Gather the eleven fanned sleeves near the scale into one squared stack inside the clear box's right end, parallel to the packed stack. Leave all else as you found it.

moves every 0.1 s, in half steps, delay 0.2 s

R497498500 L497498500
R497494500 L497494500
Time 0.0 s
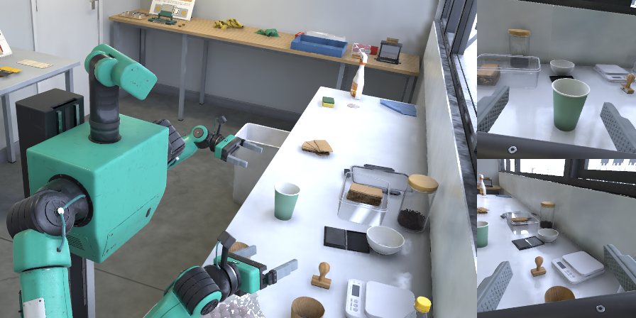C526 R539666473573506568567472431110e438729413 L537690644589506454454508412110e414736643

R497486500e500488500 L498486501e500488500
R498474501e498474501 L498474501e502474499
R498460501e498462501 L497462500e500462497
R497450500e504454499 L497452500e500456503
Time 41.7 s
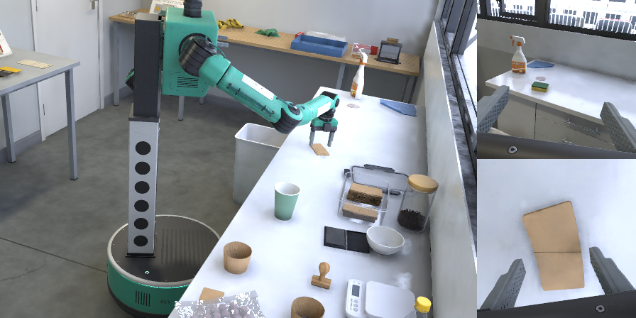C526 R621726766500600500598500519077e566668690 L506650902600506505504508400110e400696838

hold
R498502501500498500500
R500506503
R500508503500498500500
R498508501
R497508500
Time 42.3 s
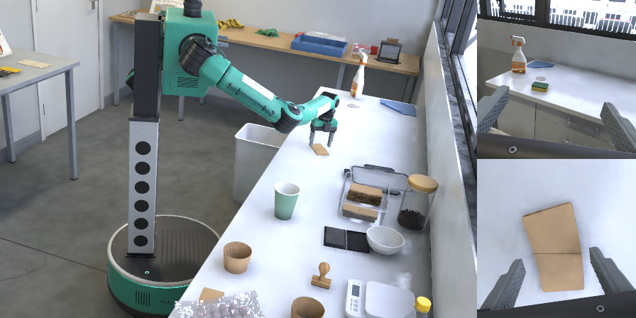C526 R621727767500600500598500520077e566668691 L506650902600506505504508400110e400696838

R499508498
R499508498
R499508498
R497508497
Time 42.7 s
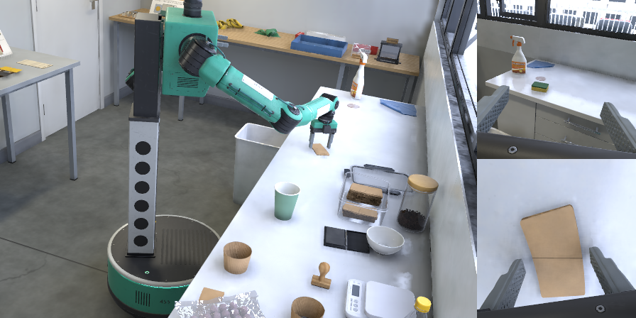C526 R621730767500600500598500520077e565669692 L506650902600506505504508400110e400696838

R497510497
R497510497
R499508498
R499498498
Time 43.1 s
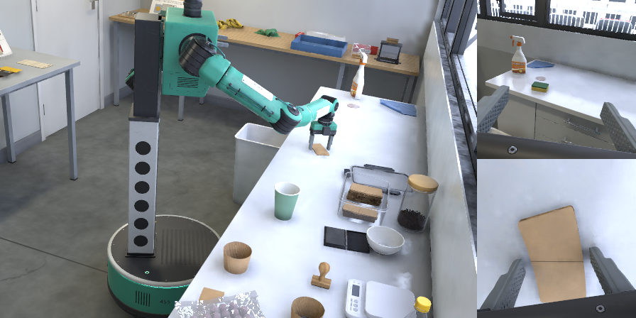C526 R621732767500600500598500520077e565670692 L506650902600506505504508400110e400696838

hold
hold
hold
hold
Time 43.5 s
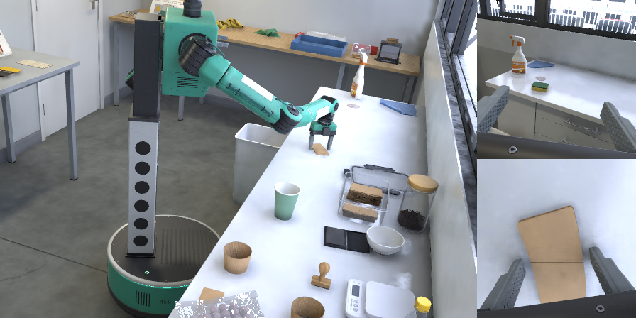C526 R621732767500600500598500520077e565670692 L506650902600506505504508400110e400696838

hold
R497498500501498502500
R496498501503498500473
hold
hold
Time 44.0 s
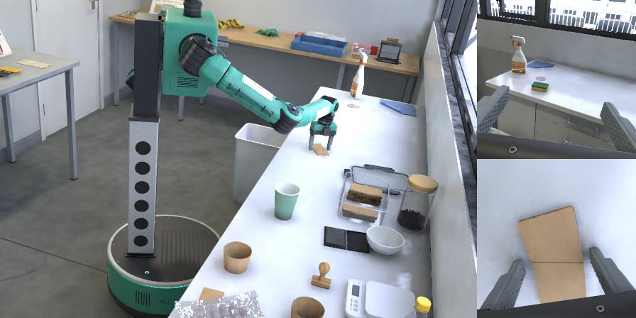C526 R621732767500600501598500521077e565670692 L506650902600506505504508400110e400696838

hold
hold
hold
R499496498
